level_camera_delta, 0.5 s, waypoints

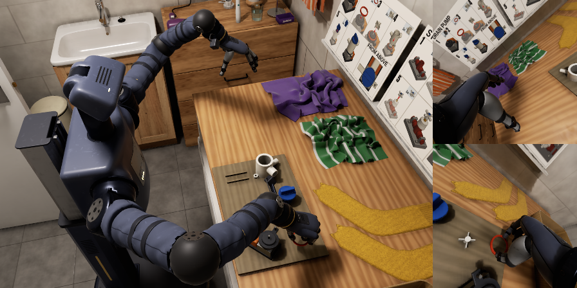R 195 984 550, 3 100 0, 100 -3 5, 22, tips 15 19 124, 15 67 125, 6 45 63, -10 43 56, -22 42 51. L 31 761 1085, 0 100 0, -99 0 -14, 96, tips 15 12 123, 21 -106 124, 4 -106 125, -13 -107 122, -28 -104 102. Camera 1050, -4 72 69, 100 6 0

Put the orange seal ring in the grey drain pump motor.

R418445492500500500484t501508499i501493499m500500501r500500501l501500501 L500500500500500500500
